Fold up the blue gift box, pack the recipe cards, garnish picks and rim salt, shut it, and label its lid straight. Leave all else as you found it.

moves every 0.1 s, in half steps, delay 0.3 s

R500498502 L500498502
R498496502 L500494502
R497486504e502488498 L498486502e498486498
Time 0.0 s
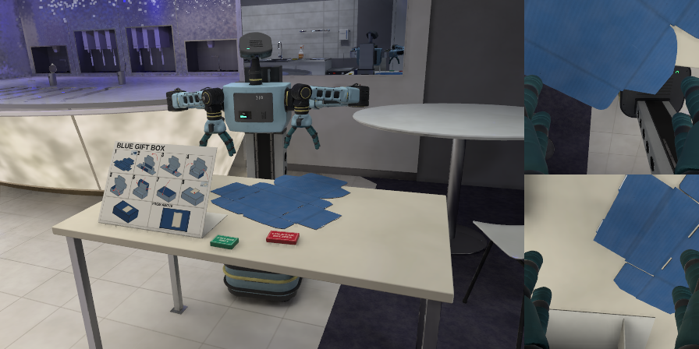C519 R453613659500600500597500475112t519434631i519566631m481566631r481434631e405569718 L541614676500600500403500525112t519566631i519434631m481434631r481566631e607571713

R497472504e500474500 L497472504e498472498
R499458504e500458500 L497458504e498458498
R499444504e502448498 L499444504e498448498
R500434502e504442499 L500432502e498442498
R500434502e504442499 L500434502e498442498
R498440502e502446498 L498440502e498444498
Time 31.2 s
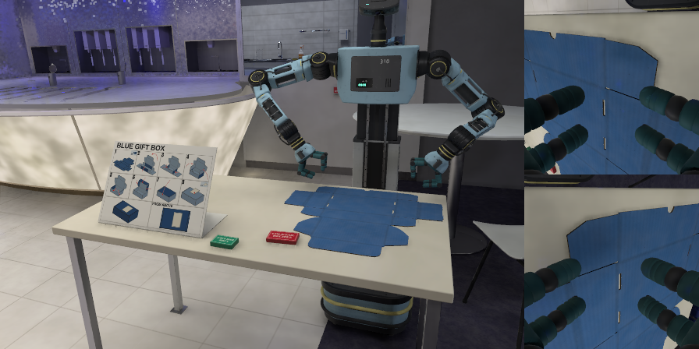C519 R556638651556580478575440471040t519472615i519527615m481528615r481472615e499553722 L643639618443580522574561471038t519527611i519473612m481473612r481527612e724584662

Rm500506500r500494500 Lt500501500i500500499m500500499r500501499
R503498501 L500498500i500499500m500499500r500501500
hold
hold
Rm500501500r500499500
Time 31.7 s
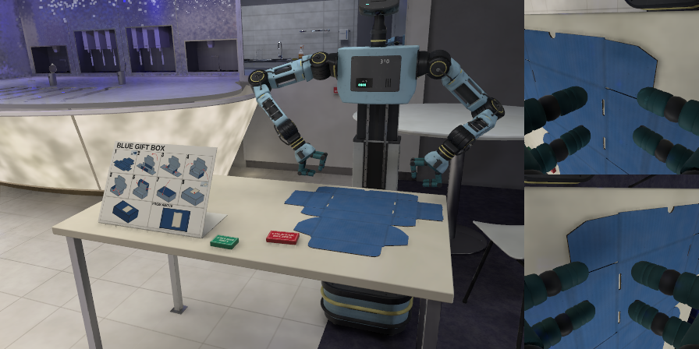C519 R556638651556580478575440471032t519475610i519523610m481523610r481477610e499554722 L643639618444580522574560471035t519526610i519475610m481475610r481526611e724584662

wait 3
Re504512505
Re507520512
Re510528520
Re513532523
Re516536526
Re520540529
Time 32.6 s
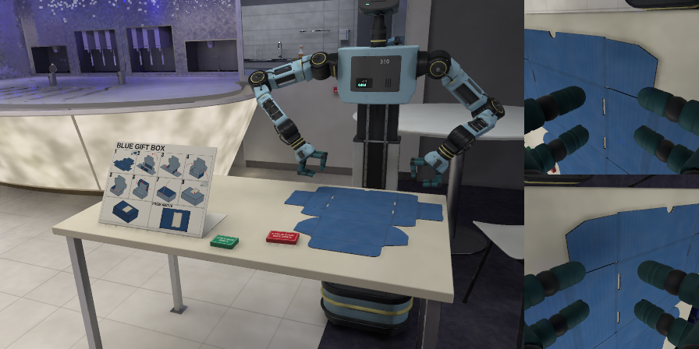C519 R556638651556580478575440472036t519474611i519526611m481526611r481474611e499555723 L643639617444580522574560471036t519526610i519474611m481474611r481526611e724584662

Re524544529
Re528550530
Re536558533
Re545566534
Re558576536
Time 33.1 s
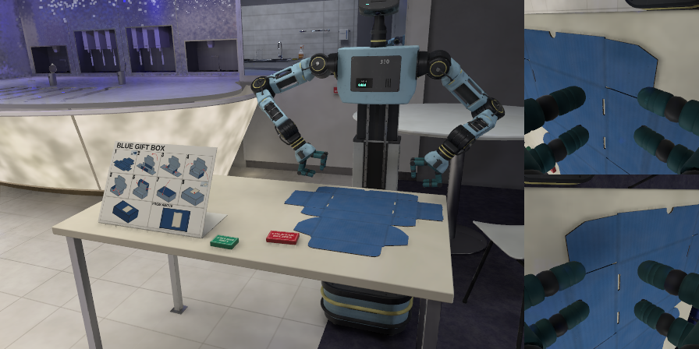C519 R556638651556580479575440472036t519474611i519526611m481526611r481474611e503562729 L643638617444580522574560471036t519526610i519474611m481474611r481526611e724584662

R500500500e571584535
Re586590529
R501500502e576574520
R501500502e551546511
hold
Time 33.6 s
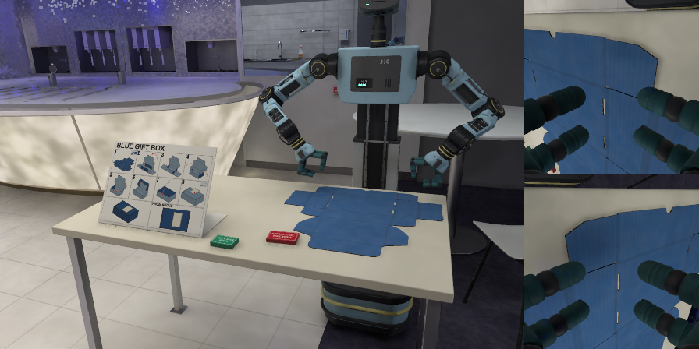C519 R556638651557580478574439472037t519474611i519526611m481526611r481474611e512576736 L643638617444580522574560471036t519526610i519474611m481474611r481526611e724584662

hold
hold
L501500502
hold
R503514501 L499516503
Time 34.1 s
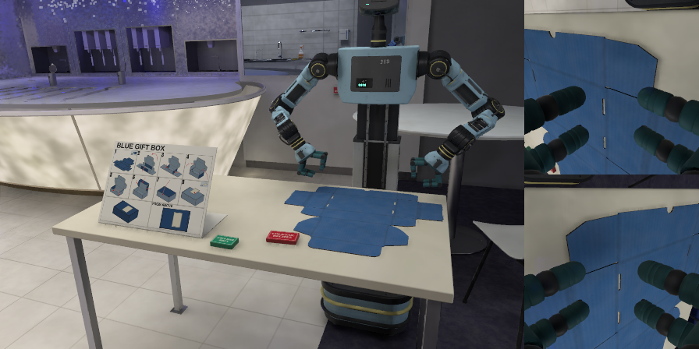C519 R556638651556580478574440471037t519474611i519526611m481526611r481474611e523586739 L643638617444580522574560471036t519526610i519474611m481474611r481526611e724585662

R505542502 L498544505
R508566503 L495566508
R510574505 L493572509
R510564503 L495562508
R509548501 L496546506
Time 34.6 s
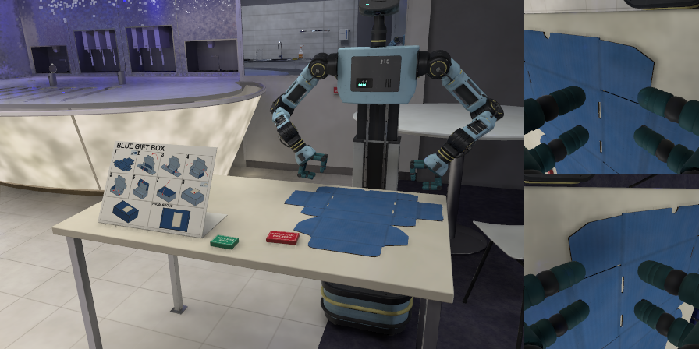C519 R557644651556580478574440471037t519474611i519526611m481526611r481474611e524587739 L642644618444580522574561471036t519526610i519474611m481474611r481526611e722586663

R507530502 L498530505
hold
hold
R501502502 Lt500501501
L499502503
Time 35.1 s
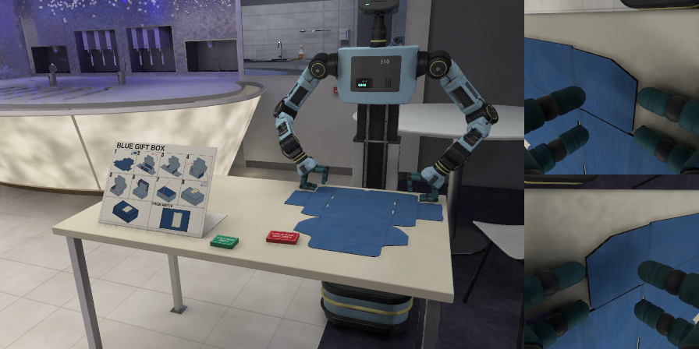C519 R558654651556580478574440472036t519474611i519526611m481526611r481474611e527590737 L641654619443580522574561471036t519526610i519474611m481474611r481526610e719589663

Rt500499501 Lt500502502
R503500501t500498501r500498501 L497502503r500502502
R510500498 L489500506r500503502
R518498495 L482500509t500503502
R517498494 L482500509
R513496495 L488498507t500503502r500503502
R509486496 L489488506
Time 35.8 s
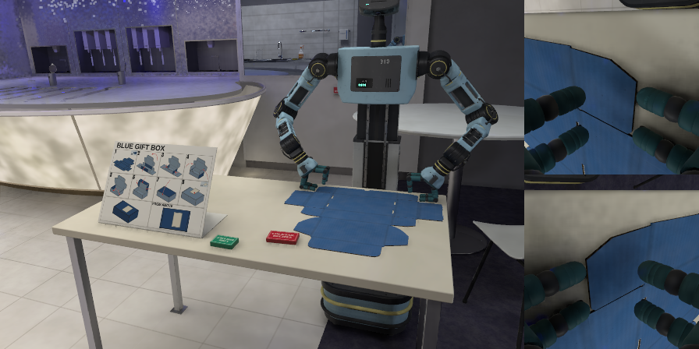C519 R559654651556580478575440472036t519474610i519526611m481526611r481474610e527590737 L641654619444580521575560471035t519525610i519474611m481474611r481525610e719590663

R511472496 L488474507
R518456495 L484458508i500501500m500501500r500499500e501498504
R527444492t500502499i500498499m500498499r500502499 L475444514t500496497i500504498m500504498r500494497
R546434487t500504499i500495498m500495498r500506498 L459434522t500495497i500505498m500505498r500493496
R564432478t500504499 L439432530r500493497
